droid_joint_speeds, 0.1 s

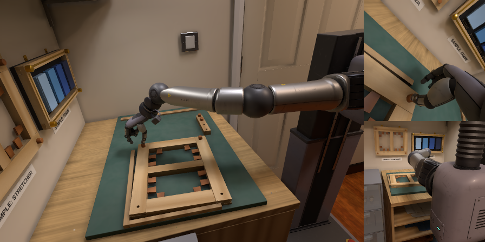R joints 107 87 -106 42 -72 55 148, -119 -788 60, -1 -4 -100, -23 -97 4, 16, tips 13 19 104, 13 60 105, 5 37 62, -8 34 55. Torso joints 715. Base. Camera 514 -708 449, -88 13 -46, 18 98 -8

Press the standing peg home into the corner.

[0.01, 0.07, 0.03, -0.12, -0.06, -0.05, 0.06, 0.78, 0.000, 0.000, 0.000, 0.000, 0.000, 0.000, 0.000, 0.000, 0.000, 0.000, 0.000, 0.000, -0.001, 0.000, 0.000, 0.00]
